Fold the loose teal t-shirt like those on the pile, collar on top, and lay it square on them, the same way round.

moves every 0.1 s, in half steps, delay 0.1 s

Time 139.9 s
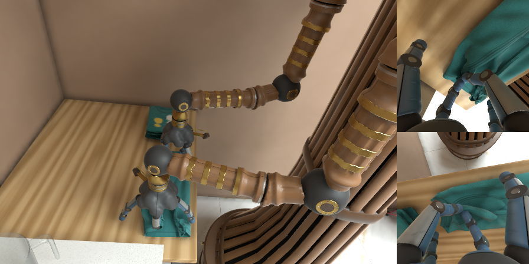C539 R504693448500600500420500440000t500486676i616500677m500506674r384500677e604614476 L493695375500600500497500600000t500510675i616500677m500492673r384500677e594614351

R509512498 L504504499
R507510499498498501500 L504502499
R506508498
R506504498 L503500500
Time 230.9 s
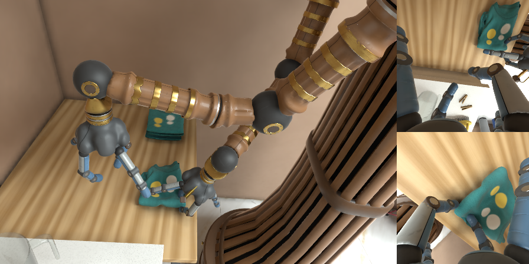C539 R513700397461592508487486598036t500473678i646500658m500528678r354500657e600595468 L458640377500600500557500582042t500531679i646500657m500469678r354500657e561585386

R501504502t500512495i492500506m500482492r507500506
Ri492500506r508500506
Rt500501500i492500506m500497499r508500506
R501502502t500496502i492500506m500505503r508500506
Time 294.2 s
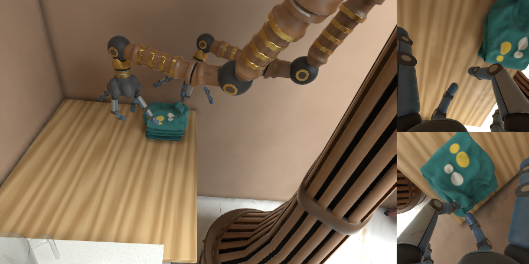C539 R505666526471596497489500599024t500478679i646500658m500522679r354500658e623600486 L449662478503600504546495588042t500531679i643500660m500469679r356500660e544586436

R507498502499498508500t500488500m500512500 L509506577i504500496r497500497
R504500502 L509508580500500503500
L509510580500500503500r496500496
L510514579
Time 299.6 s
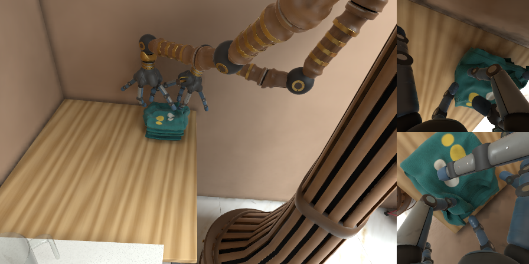C539 R501679528466594497488498599049t500466679i646500658m500534679r354500658e621610487 L462676521498600496542504591035t500528678i645500659m500473678r355500658e541582457

R502516496 L503504497498498501500i504500496
L503500497i505500496
R502502499 Lr499500500
hold
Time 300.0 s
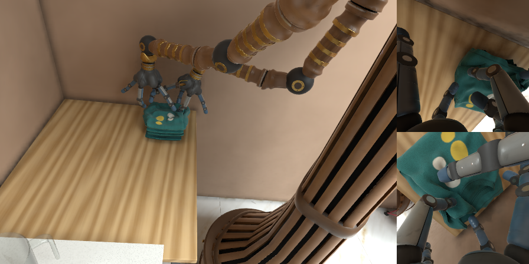C539 R501682528466594497488498599049t500466679i646500658m500534679r354500658e621610487 L462677521498600495541505591037t500529679i644500659m500472679r354500657e540581457

R502498499 Li501500499
Rt500503500m500498500
Rt500503499i499500501m500497499r501500501
R502500496t500506497i495500505m500492497r505500505
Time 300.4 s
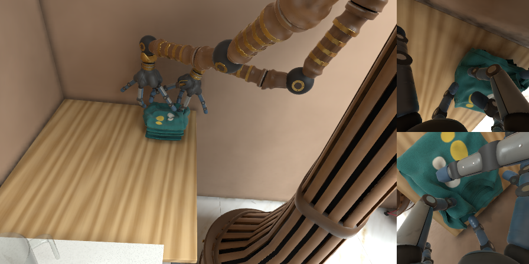C539 R501682528466594497488498599047t500467679i646500658m500534678r354500658e621610487 L462677521498600495541505591038t500529679i646500657m500472679r354500657e540581457

Rt500504500i501500500m500497500r499500500
Rm500498501
R502498496t500501502i502500498m500499502
Rt500504501m500497501
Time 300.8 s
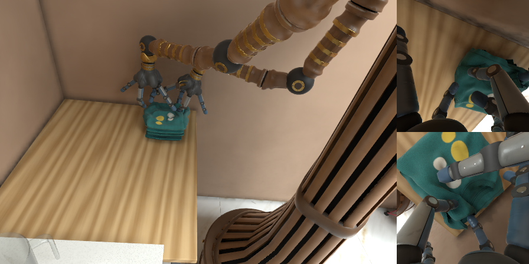C539 R501682527466594497488498599039t500472679i645500658m500530678r355500659e621610486 L462677521498600495541505591038t500529679i646500657m500472679r354500657e540581457

R502500496t500505500m500496500
Rt500506500m500495500
R502498496t500506500m500495500
R500498494t500505500m500495500
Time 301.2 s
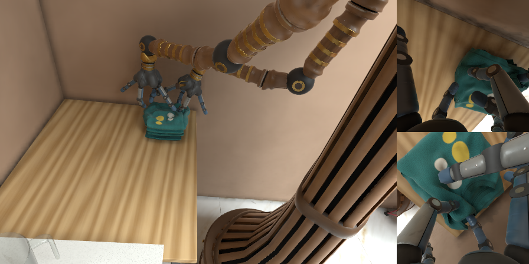C539 R501682527466594497488498599028t500477679i643500660m500525679r355500659e621610486 L462677521498600495541505591038t500529679i646500657m500472679r354500657e540581457

Rt500506500m500495500
R500500497t500506500m500495500
Rt500506500m500495500
R502498496m500494500
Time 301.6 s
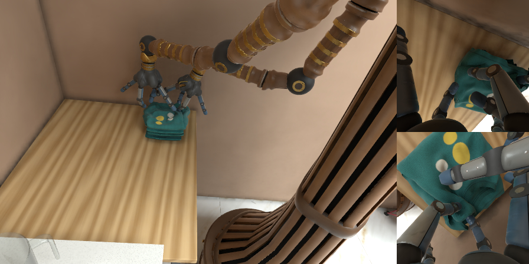C539 R501682526466594497488498599016t500484680i643500660m500520679r355500659e621610486 L462677521498600495541505591038t500529679i646500657m500472679r354500657e540581457

Rt500505499m500494499
Rt500506499m500494499
Rt500506500m500494500
Rt500505500m500495500
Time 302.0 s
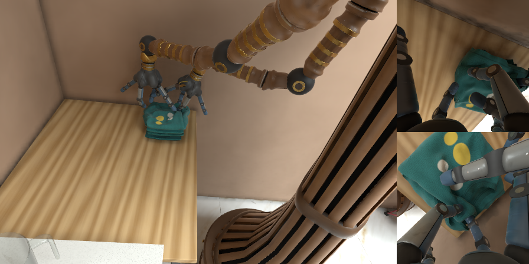C539 R501682526466594497488498599003t500490679i643500660m500513679r355500659e621610486 L462677521498600495541505591038t500529679i646500657m500472679r354500657e540581457

Rt500506500m500495500
Rt500507500m500492501
Rm500491500
Rt500511495i502500498m500488493r500500499
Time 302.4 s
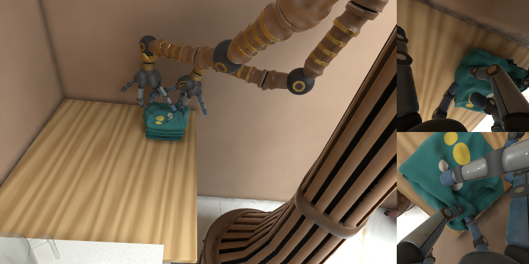C539 R501682526466594497488498599001t500492683i643500660m500512683r355500659e621610486 L462677521498600495541505591038t500529679i646500657m500472679r354500657e540581457

Rt500517492i498500501m500480487r503500503
Rt500522489i494500505m500474483r507500506
Ri492500506m500473483r508500506
Ri494500504r509500507
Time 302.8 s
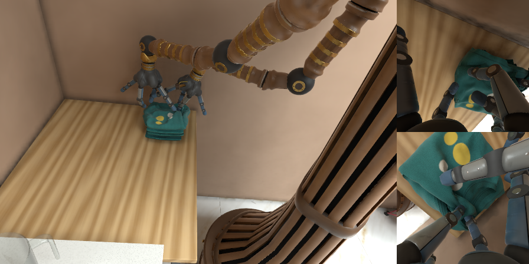C539 R501682526466594497488498599000t500494682i637500666m500513683r360500663e621610486 L462677521498600495541505591038t500529679i646500657m500472679r354500657e540581457

Ri496500503r507500505
Ri499500501r507500505
Rr504500503 Lt500499500
R504498499r503500502 L504498499
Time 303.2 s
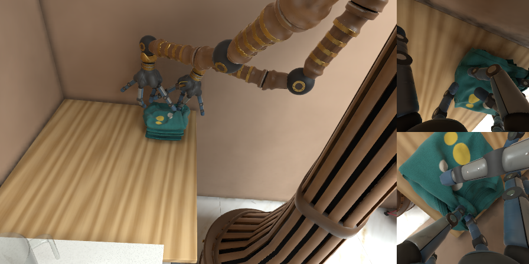C539 R501682526466594497488498599000t500495682i629500671m500514683r370500670e621610486 L462677521498600495541505591038t500529679i646500657m500472679r354500657e540581457

R507496499502502499500r501500500 L510500499500502497500
R510494499i499500500 L513500499
R511492498501504502500 L516500500500502497500
R511492498501504502500i499500500 L516502500500504497500
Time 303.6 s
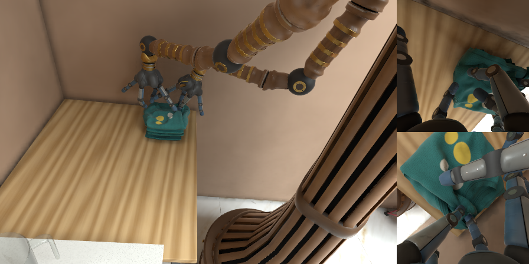C539 R502681526466594498489498599000t500495682i628500671m500514683r376500674e623611485 L464677521499600495542505591037t500528679i646500657m500472679r354500657e541582457

R511492498502504499500i495500503 L514504498500504497500
R510494499502504499500i493500504 L511506498500504497500
R509496498503504500500 L509506498500502497500
R506496498 L506506498
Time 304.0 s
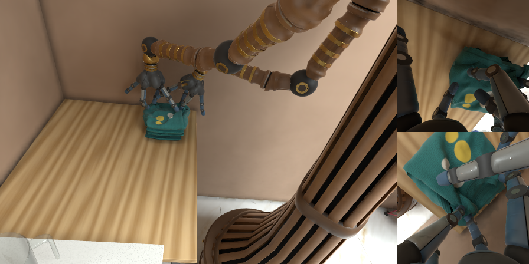C539 R504680526466594500492497600000t500495682i623500674m500514683r377500675e625612485 L466679521501600495545504589037t500528679i646500657m500472679r354500657e541582457

R504496499i497500501 L506508498
R504498499 L506510498500502500500
R504498499i498500501 L504510499
Ri497500501 L504510499
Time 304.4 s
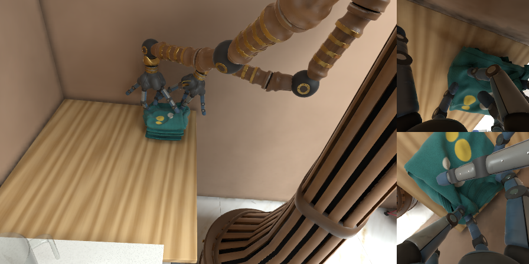C539 R505680526466594501493496600000t500495682i619500676m500514683r377500675e626612484 L467681521502600495545504589037t500528679i646500657m500472679r354500657e540582457

R503498497 L503508497
Ri497500501
hold
L503498497
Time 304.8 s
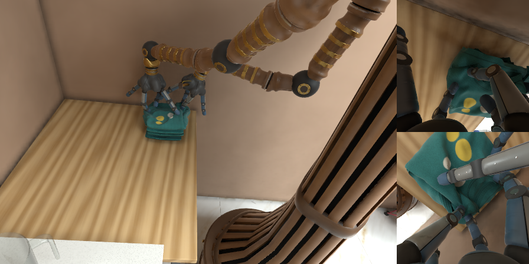C539 R505680526466594501493496600000t500495682i616500677m500514683r377500675e626612484 L467683522502600495545504589037t500528679i646500657m500472679r354500657e540581457

hold
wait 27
L502500499
L502502499
L502502496
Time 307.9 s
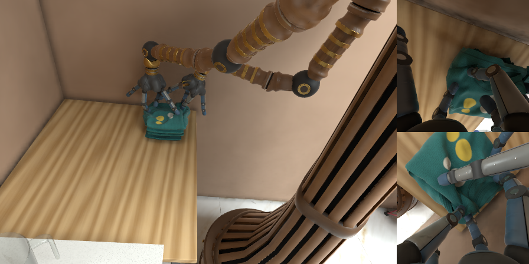C539 R505680526466594501493496600000t500495682i616500677m500514683r377500675e626612484 L467683522502600495545504589037t500528679i646500657m500472679r354500657e539581457

hold
L502500496
L503502497
hold
